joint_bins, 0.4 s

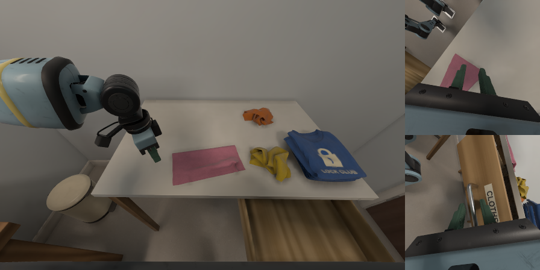R joints 43 84 -128 119 -110 -72 -119, 111 -332 728, 77 50 -41, 47 0 88, 34. L joints 139 40 -111 113 104 -73 9, 460 153 938, -1 -9 -100, 86 50 -5, 30. Torso joints 389. Base. Head 0 46. Camera 201 0 1293, 70 0 -72, 0 -100 0

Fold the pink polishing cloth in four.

118 127 123 122 121 115 128 78 128 128 128 128 128 128 128 69 128 128 128 128 128 128
